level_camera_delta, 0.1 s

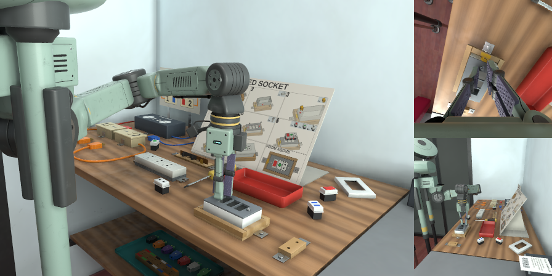R 45 323 742, 0 100 0, 36 0 93, 16. Base. Camera 384, 1 27 96, 100 -4 0

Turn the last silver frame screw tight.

R501500503500439500500 B500500500
